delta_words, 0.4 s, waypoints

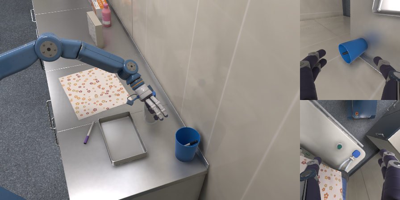R -416 690 179, 0 100 0, 41 0 91, 126, tips 0 -75 146, 12 74 147, -12 74 147. L 64 879 808, 58 59 -56, -17 76 62, 108, tips 0 63 145, 12 -62 147, -12 -62 147. Camera 1052, 2 70 72, 100 -3 0

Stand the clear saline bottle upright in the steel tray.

R right 0 tipaway 0 L left 14 down 3 away 10 tipaway 20 cw 15 tipright 4 open 1t500500500i500500500m500500500
